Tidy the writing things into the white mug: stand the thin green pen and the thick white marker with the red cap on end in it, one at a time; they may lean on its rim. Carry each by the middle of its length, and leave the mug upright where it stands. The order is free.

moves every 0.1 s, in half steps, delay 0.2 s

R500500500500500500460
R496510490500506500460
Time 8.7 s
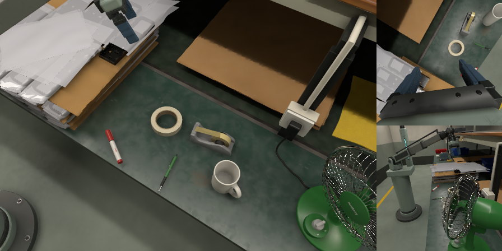C560 R465644412535594502516496401094e425599399

R488526471500518500460
R481544453499530497500
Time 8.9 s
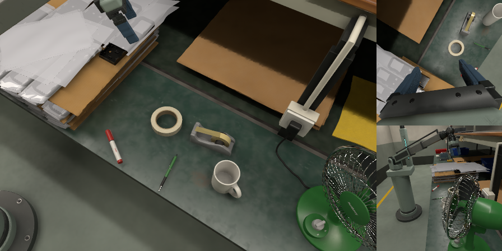C560 R465645411535594502516496401094e425599399

R475558442497538497460
R473568435498542495461
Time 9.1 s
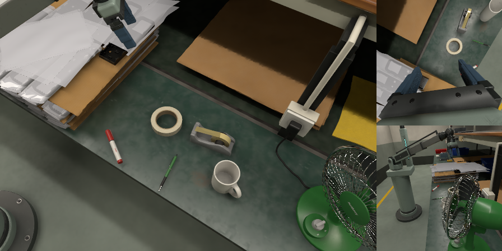C560 R463648408535594499508496400087e423601397

R474572433498544495500
R473570436498544495500
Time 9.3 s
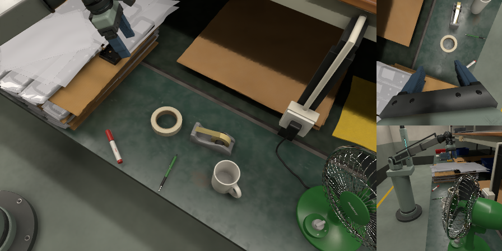C560 R460655401536593493493495400069e420607395

R474574437496544494500
R473576435495546491500
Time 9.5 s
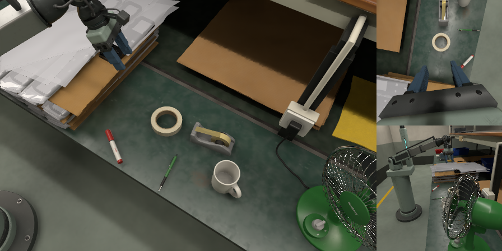C560 R458662394536592487477495403051e417614391

R475574440495544491500
R474576439495544491500
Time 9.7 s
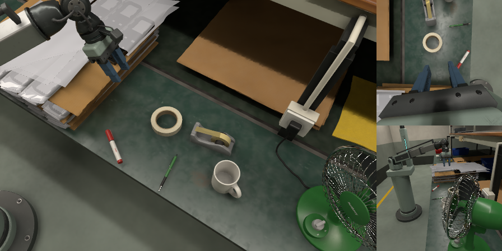C560 R455670387535591479461494408044e414622388

R475578440495544491500
R475578442493542491500
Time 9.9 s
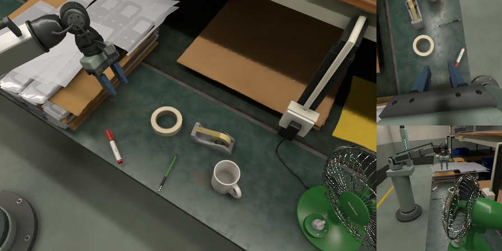C560 R452678381535590472447494416044e411630386

R475578446494542489500
R476580449494542489500
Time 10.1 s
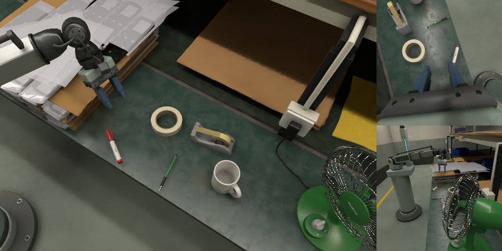C560 R449687375532588465434495425044e409638384

R478580449494542489500
R481570457493536491500
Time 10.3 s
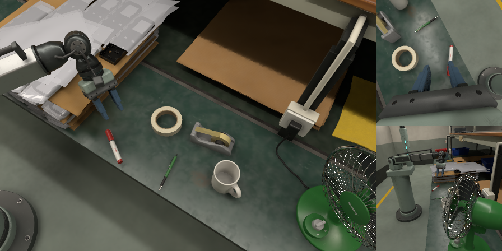C560 R446695369530586458423496437044e407646382

R483552467495528491500
R491532481498516495500
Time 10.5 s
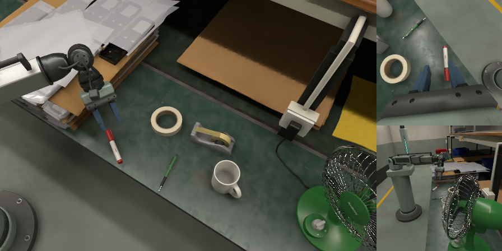C560 R444704364527583452414498449044e407655380

R497514492498506499500
R501502498500502500500
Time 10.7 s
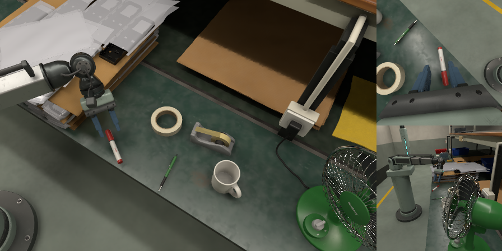C560 R443709361525582448410500457044e406661379

R500498500
hold
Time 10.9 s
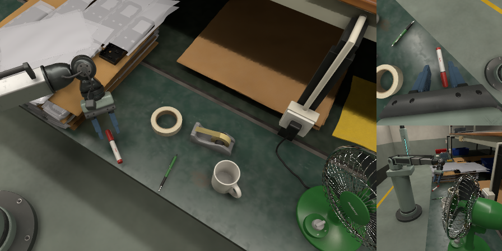C560 R442710360524582448409500458044e406663379

hold
R501504498
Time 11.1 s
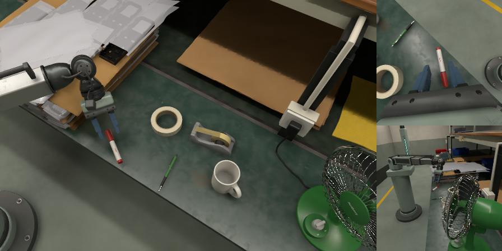C560 R442709360524582448409500458044e406663379

R502522490500498500500
R504542480500494500500
R505556478500494500500
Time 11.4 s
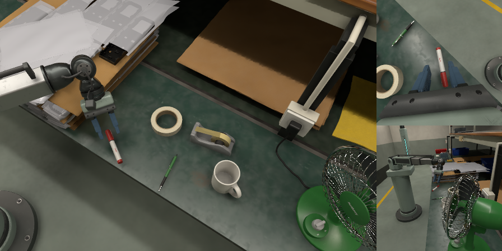C560 R442710360524582448409500458044e406663379

R504560484500496500500
R502550494
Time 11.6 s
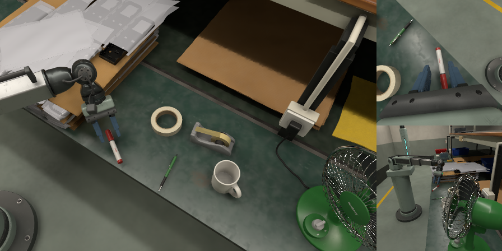C560 R443714358525582448410500457044e406667377

R501532498
R500514500
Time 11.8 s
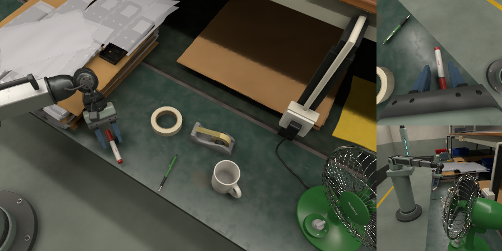C560 R443720356526582449411500455044e406672375

hold
hold
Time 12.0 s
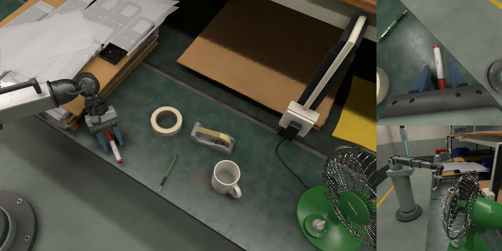C560 R443724356526582449411500455044e406676375

R500500500500500500460
R500500500500500500460
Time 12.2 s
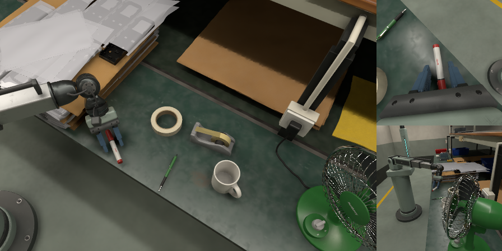C560 R443725356526582449411500455044e406676375

R500500500500500500460
hold
R500500500500500500460
hold
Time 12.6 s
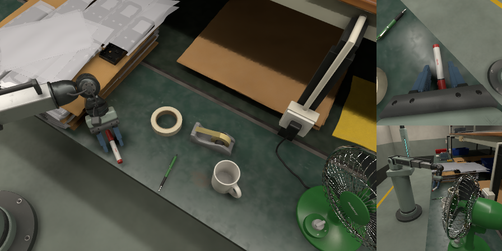C560 R443725356526582449411500455041e406676375

hold
hold
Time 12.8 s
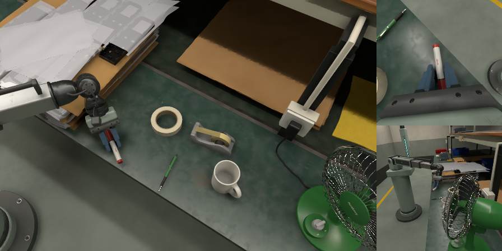C560 R443725356526582449411500455023e406676375

hold
hold
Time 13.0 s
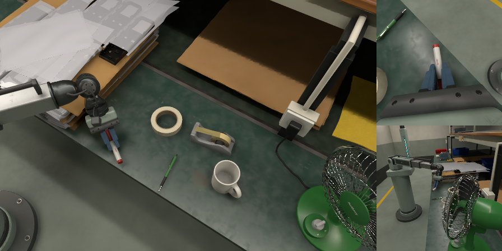C560 R443725356526582449411500455016e406676375

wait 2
R502474501502502496500
R507444499506506492500
R522426494514516482500
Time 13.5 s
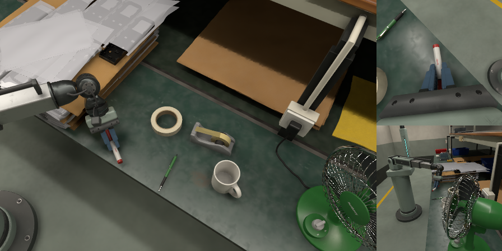C560 R443725356526582449411500455016e406676375

R541422489522526473500
R558426485528532469500
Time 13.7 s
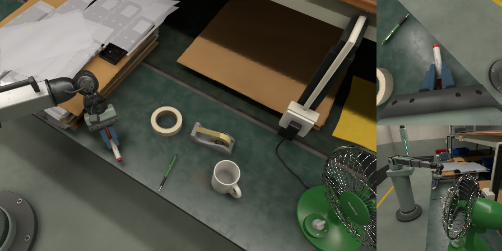C560 R444719356527582450410504457016e406671374

R571434480530534469500
R581444478532532470500
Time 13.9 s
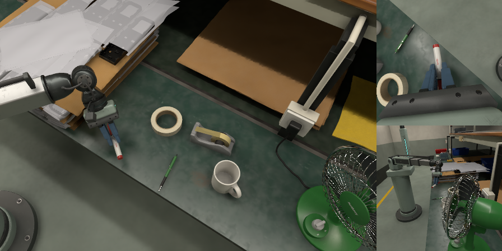C560 R448711355531583453407515466016e407664371

R584452477531532472500
R585460477532532475500
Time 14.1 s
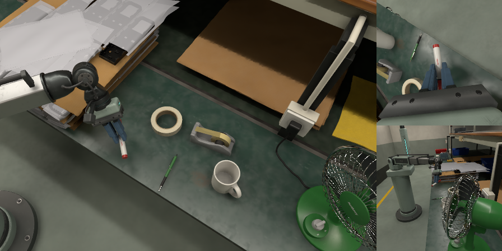C560 R455704353535584459406529480016e412657367

R588464476536532476500
R589468474537532479500
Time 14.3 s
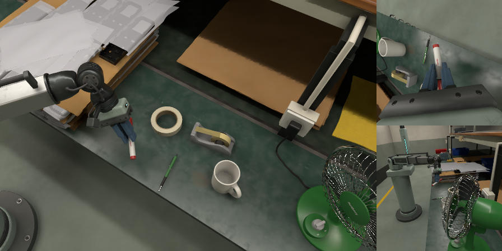C560 R464698350539585464409540495016e418652362

R589472474536534481500
R593474474537534483500
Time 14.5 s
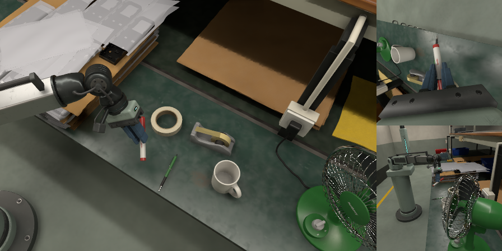C560 R471695348542585468412546508016e425648357

R591476473539532486500
R591480473540532488500
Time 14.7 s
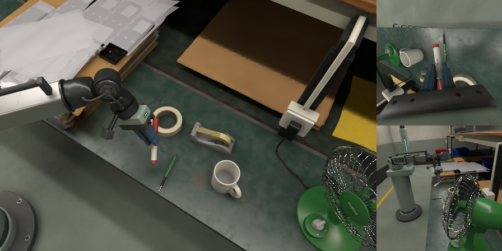C560 R483691345546586476419551529016e433645352

R591484475540534488500
R596486473541534491500
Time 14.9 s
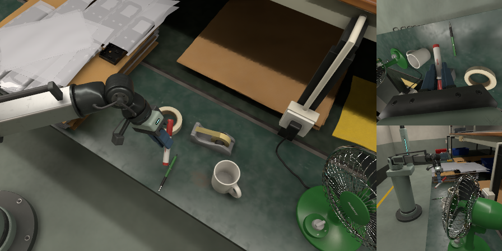C560 R493689342548586483427550546016e441642346

R595486475542534494500
R593488474541534496500
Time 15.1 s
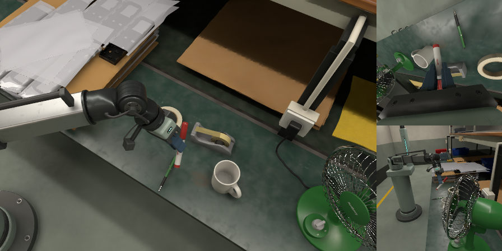C560 R502687339550586489435545561016e449641341

R591492473542534498500
R591496473540532502500
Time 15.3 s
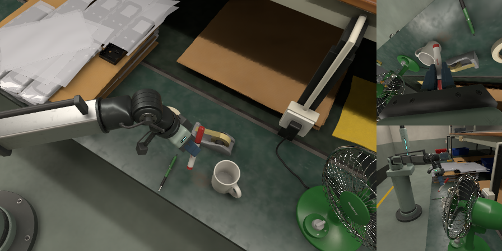C560 R513686336551586496445536575016e459639335

R587496474538530503500
R574498479532526502500
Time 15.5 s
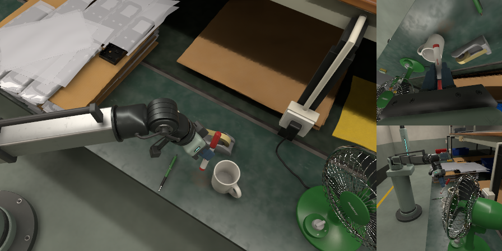C560 R523685333552586503456524586016e468639329

R550500484523520503500
R527502492512510503500
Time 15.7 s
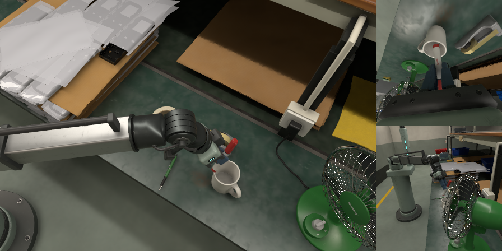C560 R532684330551585509466511593016e478638323

hold
hold
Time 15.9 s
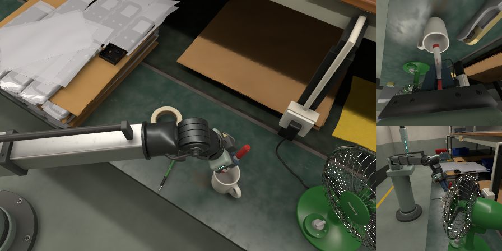C560 R538684328551585513473502596016e484639319

hold
hold
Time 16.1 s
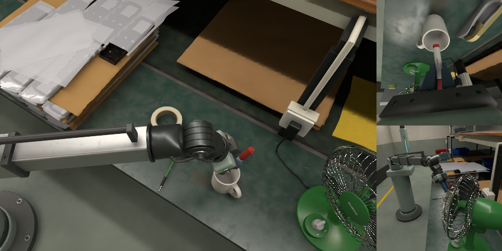C560 R539684328551585514474500597016e485639318

R496524500
R493552501
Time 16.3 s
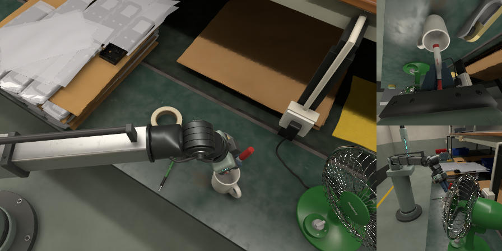C560 R539684328551585514474500597016e485639318

R496572500
R498578499
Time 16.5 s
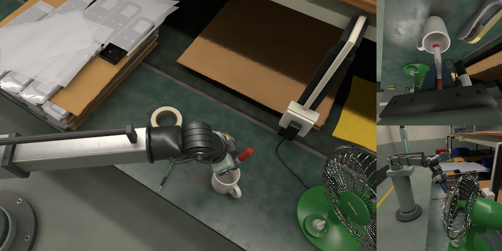C560 R538688328551585513474500597016e485640318

R500572500
R500560500
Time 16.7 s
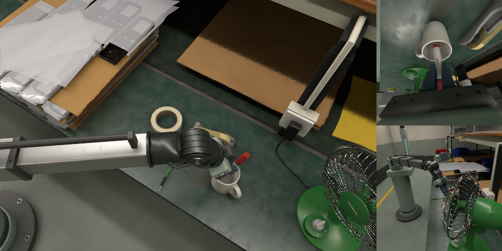C560 R538696328551585513474500597016e484647319

R500542500
R500528500
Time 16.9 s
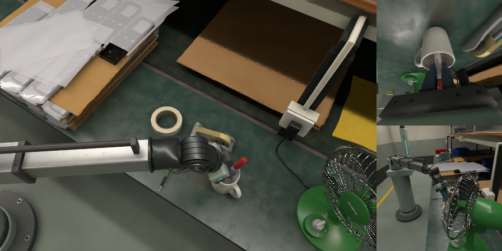C560 R538703328551585513474500597016e484654319

R500516500
R500506500
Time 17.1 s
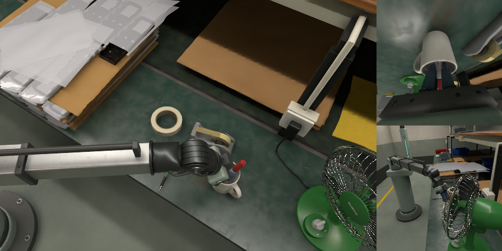C560 R538707328551585513474500597016e484659319

hold
hold
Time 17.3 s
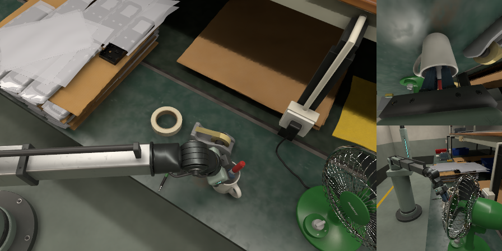C560 R538709328551585513474500597016e484660319

R500500500500500500510
R500500500500500500507
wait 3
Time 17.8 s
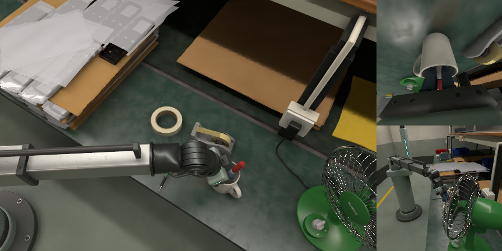C560 R538709328551585513474500597016e484660319

hold
hold
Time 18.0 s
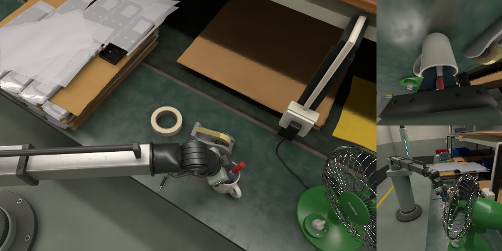C560 R538709328551585513474500597025e484660319

hold
R500472500
R500442500
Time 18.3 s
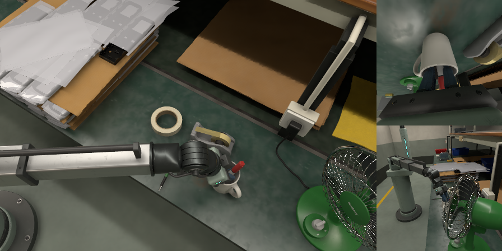C560 R538709328551585513474500597023e484660319

R498420499
R497416501500498500500
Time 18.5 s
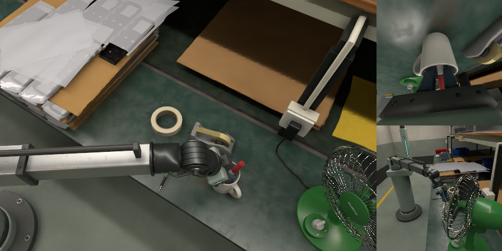C560 R538707328551585513474500597023e484659319

R488432502500494500500
R475454503501486498515
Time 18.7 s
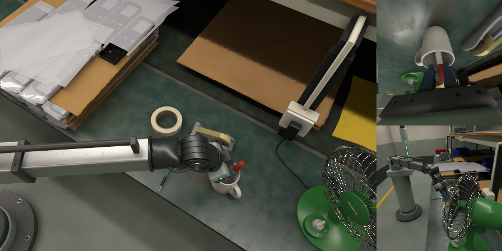C560 R538698328551585513474500597023e484651319

R454482502501476498500
R431504504500466500500
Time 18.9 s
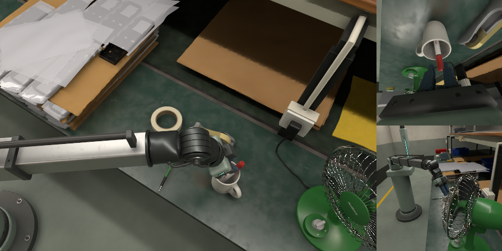C560 R537690328551585514472500596023e483644318

R413524505503456499500
R400540506503448499500
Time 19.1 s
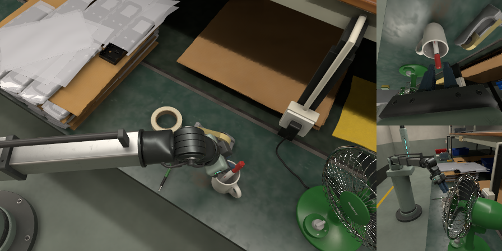C560 R532688328550585519464500593023e479642316

R397548507503446497500
R397554507503444497500
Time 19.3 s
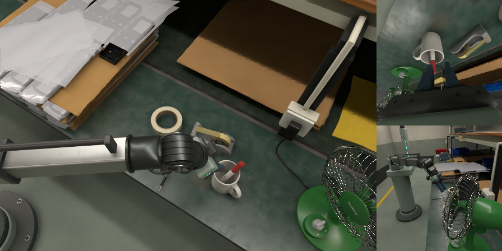C560 R524690329547584527451500587033e472644313

R401554504506446496500
R403554505506446496500
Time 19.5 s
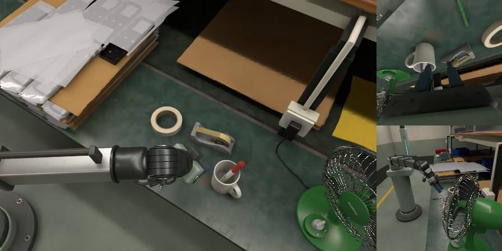C560 R513695330541584536434500575038e464649309

R420542503506456496500
R438532502503466497500
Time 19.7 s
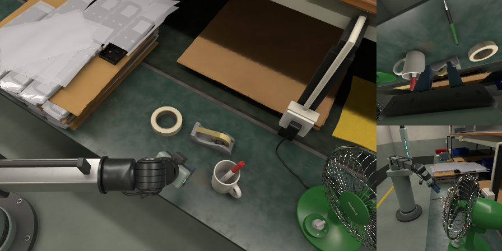C560 R502701331534582545421500561038e457655304

R467518501503482499500
hold
